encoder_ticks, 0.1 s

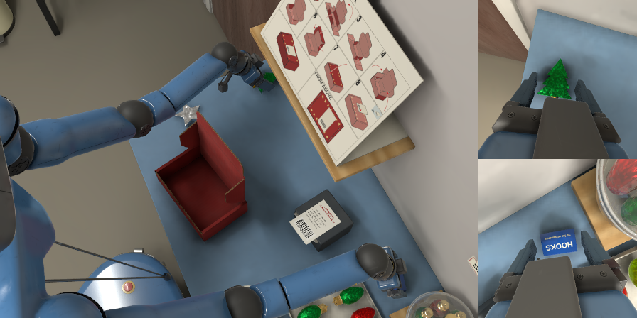R joints 8 45 47 -7 -66 16, 766 -339 36, 42 -17 -89, -39 -92 0, 90. L joints 16 44 44 12 -58 -22, 776 372 31, 54 -3 -84, -4 -100 0, 76. Torso joints 630. Base. Camera 290 -461 1479, 18 39 -90, 88 -48 -3
2141,2555,2586,1969,1297,2230,90,2228,2554,2554,2184,1389,1800,76,630,0,0,2048

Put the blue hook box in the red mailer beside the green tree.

2142,2559,2549,1967,1333,2234,86,2227,2562,2514,2187,1420,1793,75,630,0,0,2048
